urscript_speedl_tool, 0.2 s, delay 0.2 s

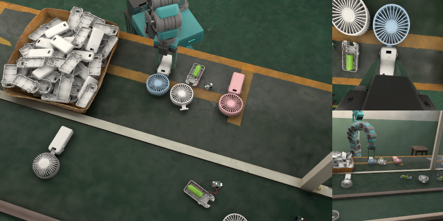R -9 1142 786, -2 100 -5, -95 0 31, 48. Camera 1922, -1 89 46, 100 1 0

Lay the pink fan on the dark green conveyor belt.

speedl(in_tool([0.001, 0.002, -0.001, 0.00, 0.00, 0.00]), a=5)
rq_move(44)
